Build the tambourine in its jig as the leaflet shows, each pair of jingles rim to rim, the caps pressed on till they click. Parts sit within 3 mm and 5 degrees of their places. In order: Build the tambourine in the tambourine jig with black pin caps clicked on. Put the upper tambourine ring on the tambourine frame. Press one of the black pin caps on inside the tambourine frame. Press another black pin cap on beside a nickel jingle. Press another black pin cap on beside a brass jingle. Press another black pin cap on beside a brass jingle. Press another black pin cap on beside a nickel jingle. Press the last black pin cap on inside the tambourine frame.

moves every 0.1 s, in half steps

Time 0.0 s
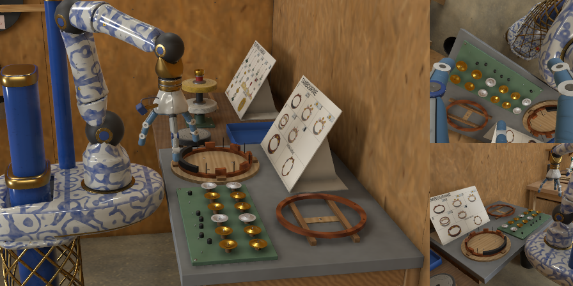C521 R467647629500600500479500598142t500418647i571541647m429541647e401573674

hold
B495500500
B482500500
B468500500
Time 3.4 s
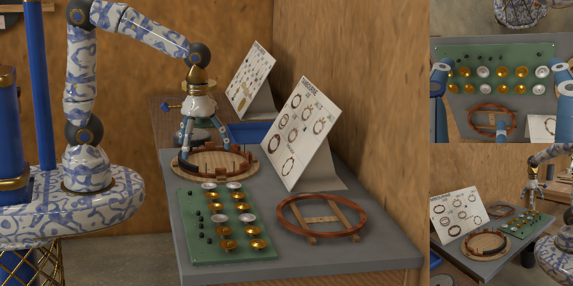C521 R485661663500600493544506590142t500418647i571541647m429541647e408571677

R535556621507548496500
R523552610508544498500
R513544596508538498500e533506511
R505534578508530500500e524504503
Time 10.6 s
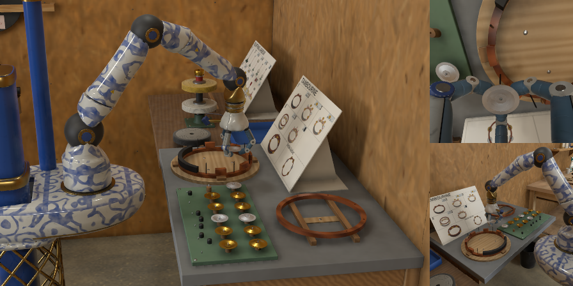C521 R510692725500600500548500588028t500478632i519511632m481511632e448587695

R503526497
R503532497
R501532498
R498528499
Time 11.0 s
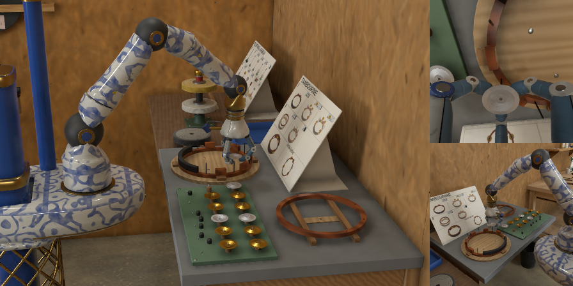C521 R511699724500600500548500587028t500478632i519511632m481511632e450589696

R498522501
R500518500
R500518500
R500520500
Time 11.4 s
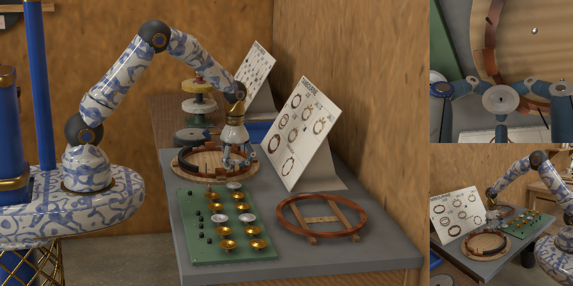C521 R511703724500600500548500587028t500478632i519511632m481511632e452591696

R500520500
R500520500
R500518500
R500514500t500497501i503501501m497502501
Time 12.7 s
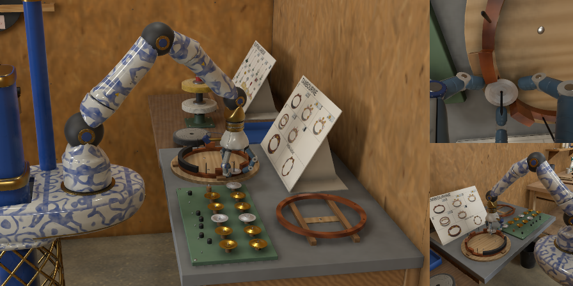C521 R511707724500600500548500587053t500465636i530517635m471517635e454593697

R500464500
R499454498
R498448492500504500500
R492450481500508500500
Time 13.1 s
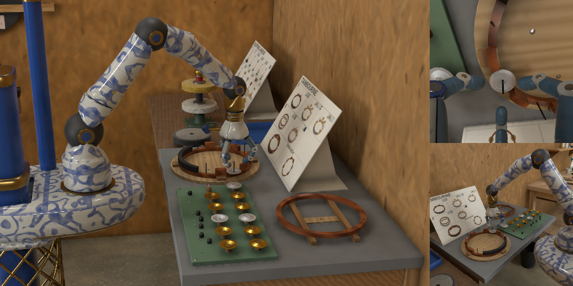C521 R510697723500600500550500587053t500465636i530517635m471517635e450589695

R486460460500518500500
R478474440501526502500
R472484423501532502500
R470488415500536500500
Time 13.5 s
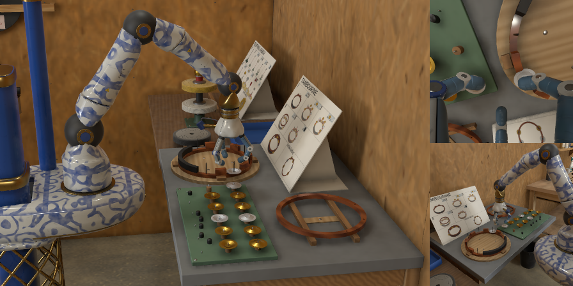C521 R505692710500600501566499575053t500465636i530517635m471517635e443583690

R467494414500538500500
R467498412499538502500
R469504413499538502500
R469508413498538501500
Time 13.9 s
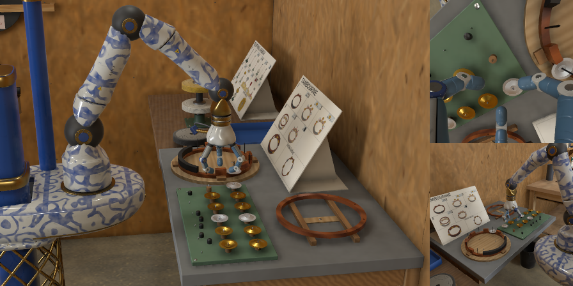C521 R499692692500600501584500554053t500465636i530517635m471517635e436579684

R469512418498536501500
R470512423500534500500
R478510440501526502500
R486506460498516501500
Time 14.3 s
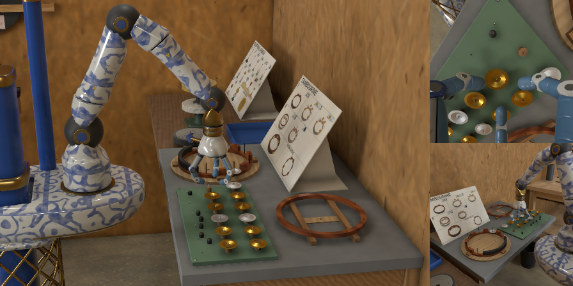C521 R494694678500600501593499536053t500465636i530517635m471517635e433577680

R494504481498508501500
hold
hold
hold
R498514501
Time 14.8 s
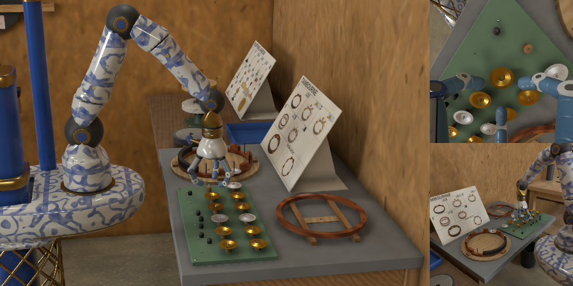C521 R493695676500600500595500533053t500465636i530517635m471517635e433577680

R500530500
R500542500
R500544500
R500542500
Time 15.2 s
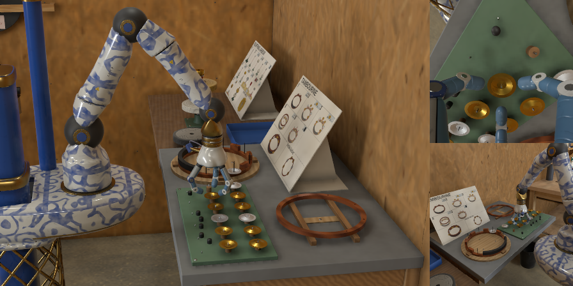C521 R493703676500600500594500533053t500465636i530517635m471517635e439580680

R500534500
R500526500
R500516500t500503498i497498497m502498498
R500510500t500510497i493496497m507496497
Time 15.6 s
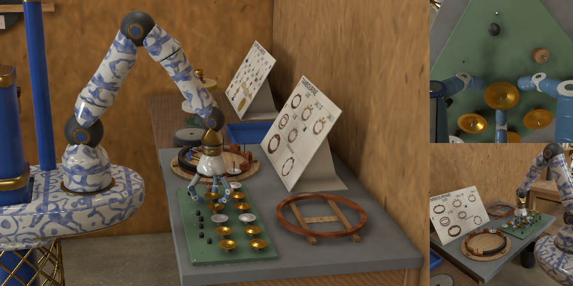C521 R493709676500600500595500533052t500466635i529517635m471517635e443582680

R498508501t500503499i499500500m501499500
Rt500501499i498499500m502499500
R500500500t500496499i497498499m503499499
Rt500503499i493496499m506497499
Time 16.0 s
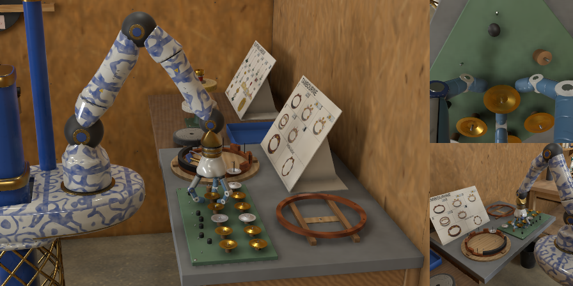C521 R493710676500600500595500533043t500470633i525515633m475515633e444582680

Rt500502500i495497499m505497499
R500494500
R500488500t500502500m500499500
R500478500t500503499i497498499m503498499
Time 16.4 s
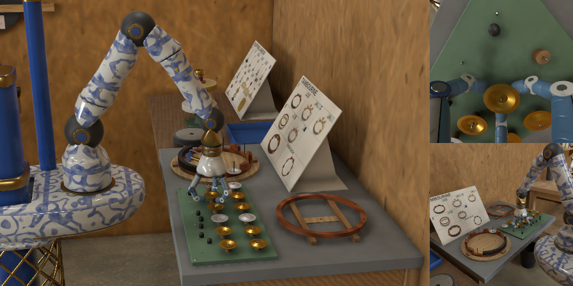C521 R493709676500600500595500533034t500472633i521512633m479512633e443582680

R501466502t500502500i499499500m501500500
R499454504t500501500m501500500
R499446509t500503499i497498498m504498498
R497448530t500501500i499500500m500499500
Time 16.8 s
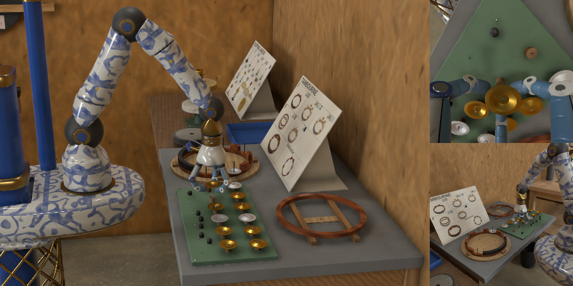C521 R493701677500600500595500533031t500474633i519511632m481511632e436579680

R494458556501502502500t500503499i497499499m503498499
R492466582m501499499
R490474599500504500500i499499500m501500500
R489482608500504500500i501500500m499501500
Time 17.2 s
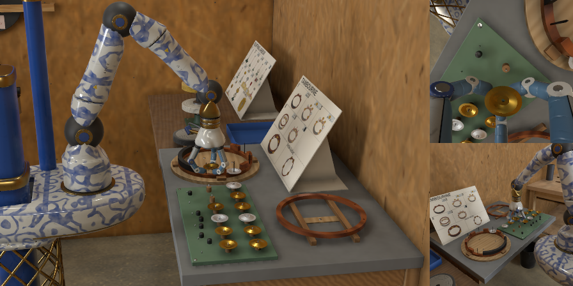C521 R491692692500600500595500531025t500478631i517510631m483510631e430576684

R487488608500504500500t500500501
R488494606
R488498598502502501500i501501501m499501501
R492502576502502501500
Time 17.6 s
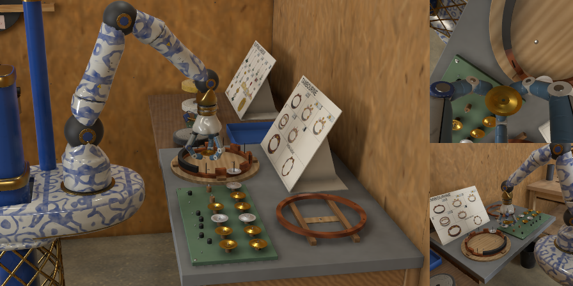C521 R488690714500600499596500529027t500478632i518510632m482511632e430577691

R494502548502502499500
R497502524i501501500m499500500
hold
hold
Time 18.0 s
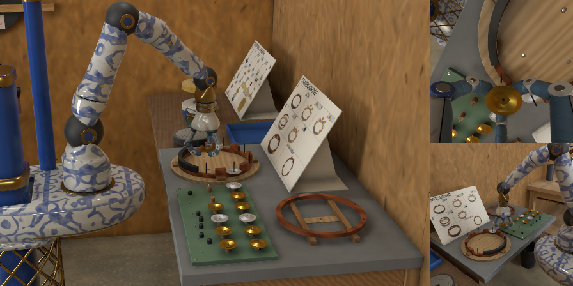C521 R488691721500600500596500528028t500477632i519511632m481511632e431578693

hold
R497514497
R494530495
R497538497
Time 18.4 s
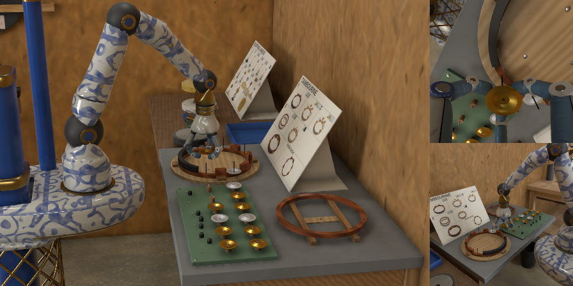C521 R487693721500600500596500528028t500478632i519511632m481511632e432578693

R499538498
R500530500
R500524500
R498518501
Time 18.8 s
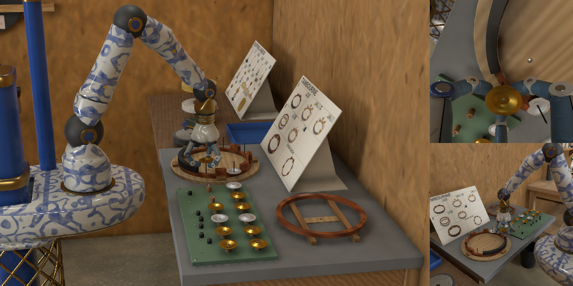C521 R487701720500600500596500528028t500478632i519511632m481511632e436580695

R500518500
R502518499
R502520501
R502522501
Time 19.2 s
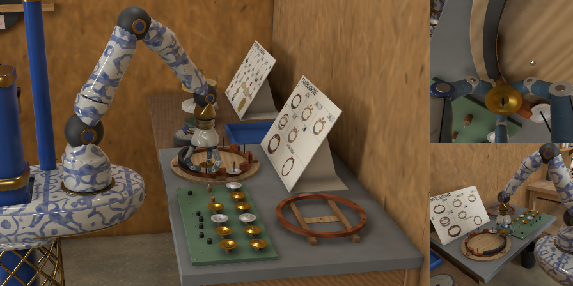C521 R487705721500600500596500528028t500478632i519511632m481511632e438582696

R504520501t500499500
R504514499t500497501i503501501m497502501
R500506500t500492502i507504502m493504502
R498502501t500490502i510505503m490506503
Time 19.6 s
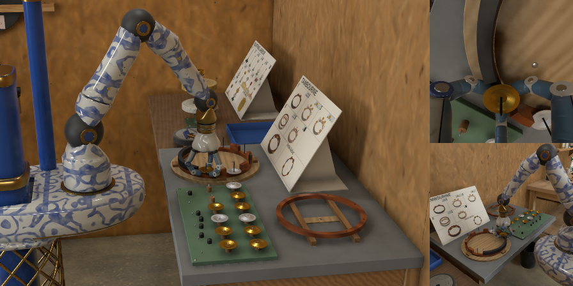C521 R488708721500600500596500528035t500474633i522513633m478513633e441583697

R500502500
Ri505503501
hold
hold
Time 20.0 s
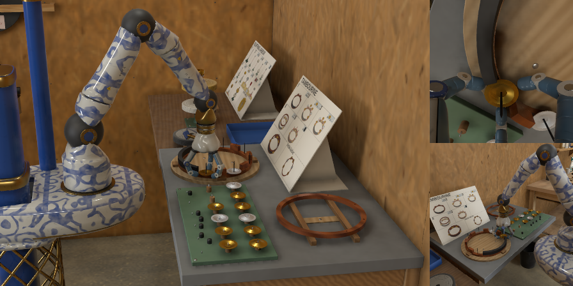C521 R488708721500600500596500528052t500466635i530517635m471517635e441583697

R500490500
R500480500
R500464500
R499452498
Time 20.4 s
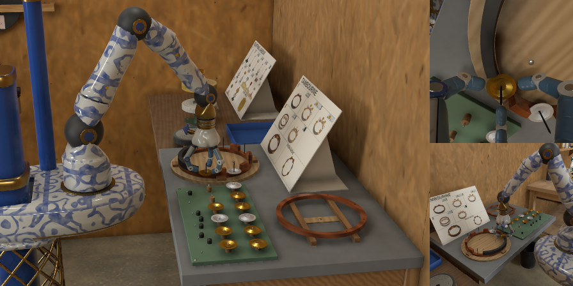C521 R488703721500600500596500528052t500466635i530517635m471517635e438582696

R501446489
R503450474500498500500
R507460448501494502500
R510472422499490502500
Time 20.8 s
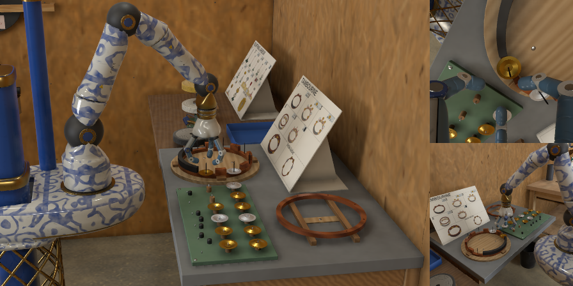C521 R489694715500600500595500530052t500466635i530517635m471517635e432578691

R513482400498488501500
R512490390500486500500
R512496388500486500500
R514498387498486501500
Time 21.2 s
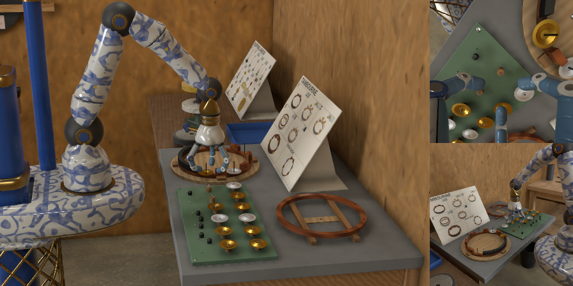C521 R492691690500600501592500540052t500466635i530517635m471517635e430576684

R514504387498488501500
R514508389498488501500
R513512392498488499500
R511514400498488499500
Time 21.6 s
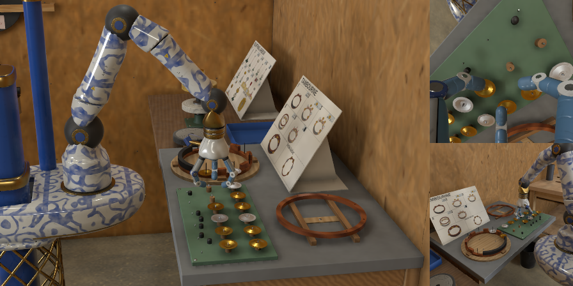C521 R495693667500600501588500548052t500466635i530517635m471517635e433577677

R508512424498490501500
R506510450498494501500
R503504476
hold
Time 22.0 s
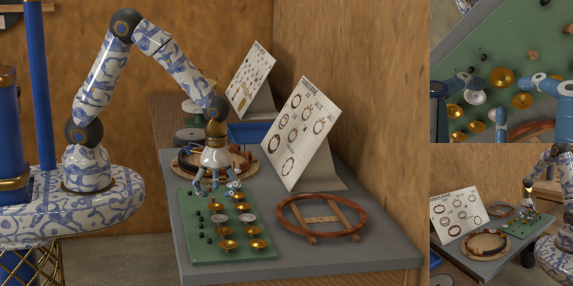C521 R496695658500600500586500552052t500466635i530517635m471517635e436579673

R500500500
hold
R500502500
R500514500
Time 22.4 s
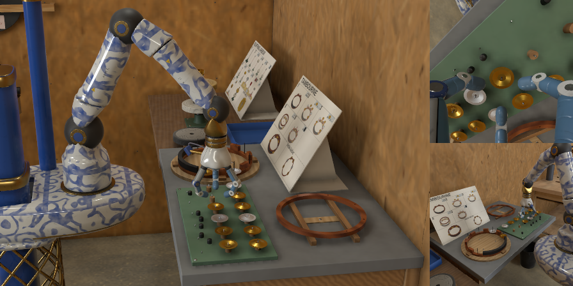C521 R496695658500600500586500552052t500466635i530517635m471517635e437579673

R499528502
R501540502
R500544500
R500544500
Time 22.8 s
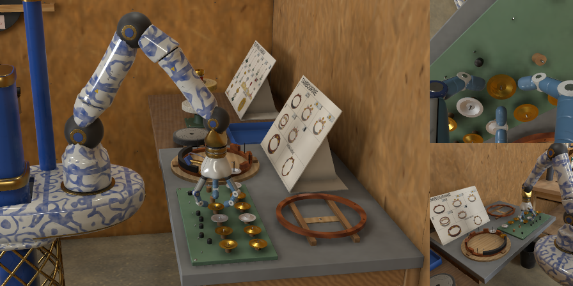C521 R496704658499600500586501552052t500466635i530517635m471517635e441582672

R500536500
R500524500
R498516501t500503498i497498497m502499497
R500510500t500506498i493495497m507496497
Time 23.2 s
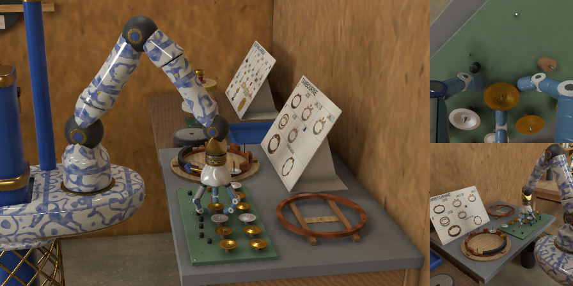C521 R496709658500600500586500552049t500468634i528516634m472516634e445584672

R500508500i491494498m509495498
Rt500507499i496498499m504498499
Ri496498500m504498500
Rt500500499i495498499m505497499
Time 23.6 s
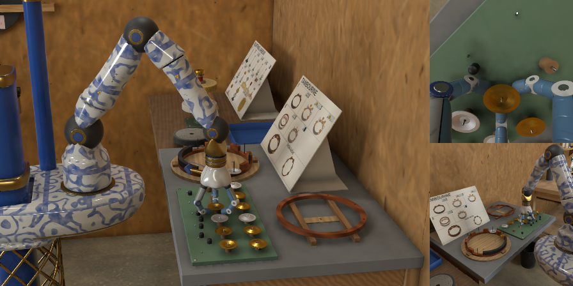C521 R496710658500600500586500552033t500476632i521512633m479513632e446584672

R500498500t500502500i498499500m501499500
R500494500t500501500i499499499m501499499
R500490500t500504499i498499498m502499498
R500478500t500499500i499500500m501500500
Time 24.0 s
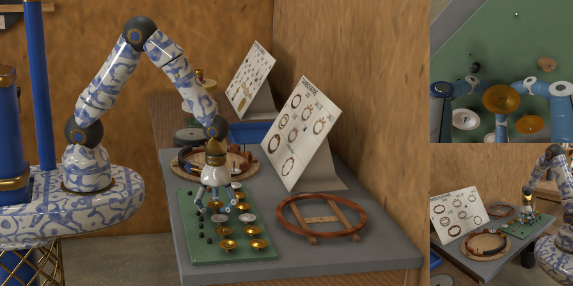C521 R496709658500600500586500552029t500477632i519511631m481511631e445584672

R501466502t500501499i497498499m503498499
R501454504
R502450508500502500500t500502500
R510452526500508500500i500500501m500500501
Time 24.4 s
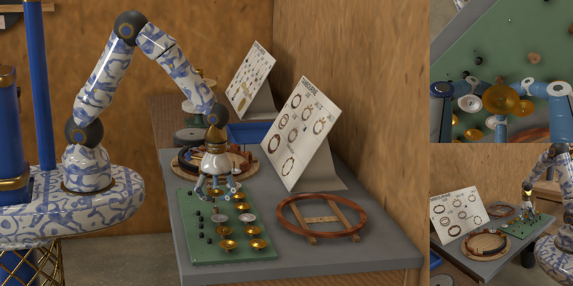C521 R496699660500600500586500550024t500478631i516509631m483509631e439580673

R517462549500514500500i501501501m499501501
R525472574501518502500i502501501
R532478591500524500500m499501500
R534484598500526500500t500499501m499501501
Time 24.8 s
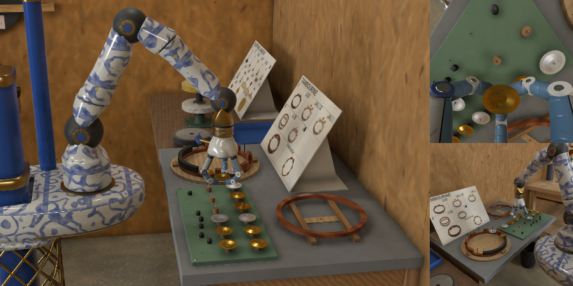C521 R502693676500600499593500537026t500478632i518510632m482510632e438579679

R535486602502528499500m499501501
R535488602502528499500i501501500
R535490602502526499500m499500500
R536492604502526499500
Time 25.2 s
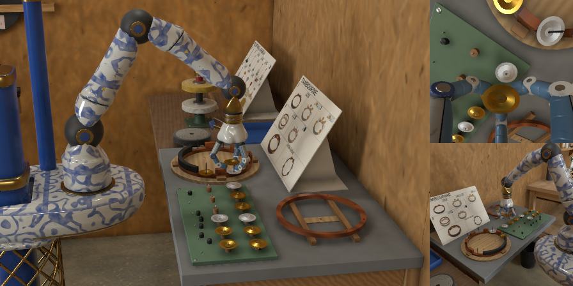C521 R509691697499600500598501518028t500478633i519511632m481511632e442582687

R535494602502528499500
R533496603502528499500
R533500603502526499500
R535502600499526498500
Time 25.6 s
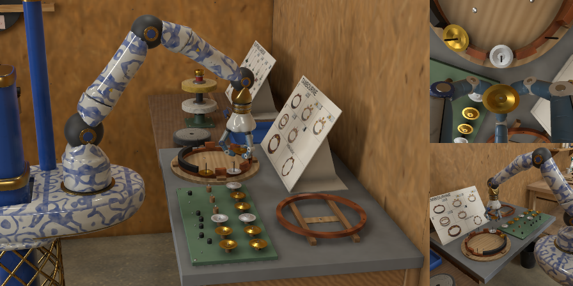C521 R516690719499600500600501498028t500477633i519511632m481511632e448587697

R535504600499526498500
R532504599502526499500
R529504589502524499500
R524504566501518498500
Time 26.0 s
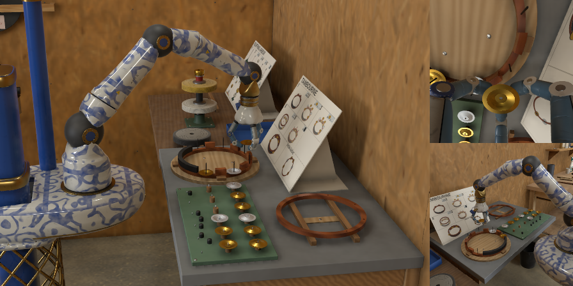C521 R523691739499600499598501480028t500477633i519511632m481511632e454596708

R516504545501512498500
R508502520
R502500506502502499500
hold
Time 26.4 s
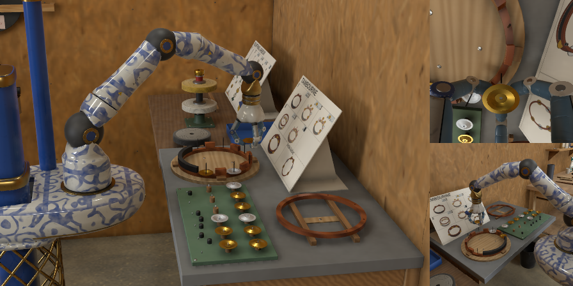C521 R524691743500600500597500476028t500477633i519511632m481511632e455599711

hold
hold
hold
R500514500
R502528499
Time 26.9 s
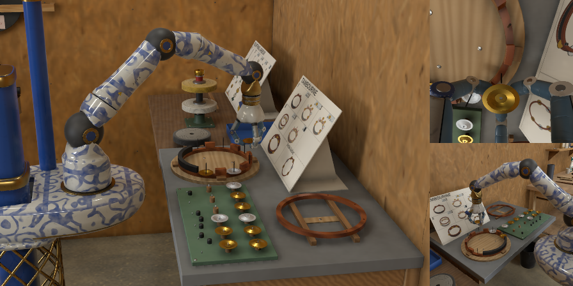C521 R524692743500600500597500476028t500477633i519511632m481511632e456600711

R502536499
R499534498
R500528500
R500522500
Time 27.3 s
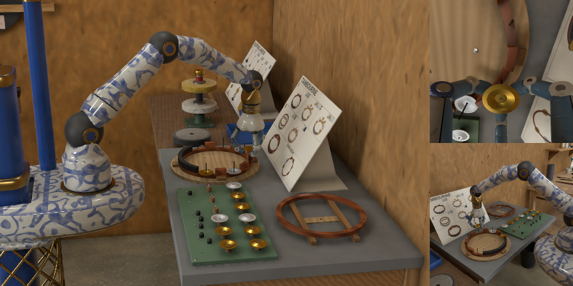C521 R524699743500600500597501476028t500477633i519511632m481511632e458602712

R500518500
R500518500
R500520500
R498520501
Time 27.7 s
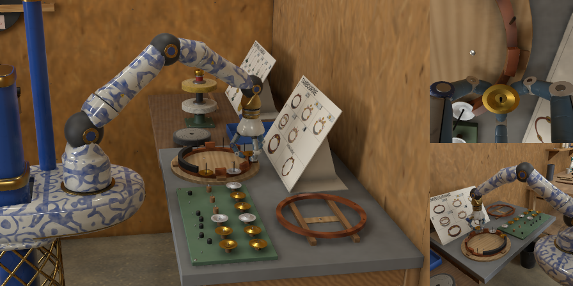C521 R524703743500600500597500476028t500477633i519511632m481511632e459604713

R498520501
R500520500i500500501
R500514500t500497500i503502501m497502501
R500506500t500492502i507504503m493504503
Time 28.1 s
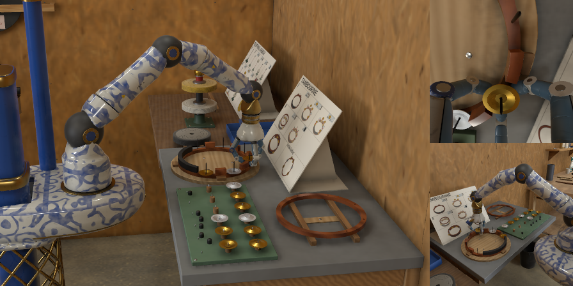C521 R524708743500600500597500476030t500477633i520511633m480511632e460605713

R500502500t500489502i510506503m490506503
R500502500
Rt500496501
hold
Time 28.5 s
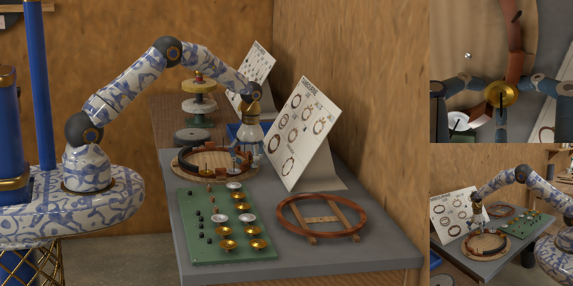C521 R524708743500600500597500476050t500467635i529517635m472516635e460606713

hold
R500492500t500500499
R500480500t500499500
R500464500
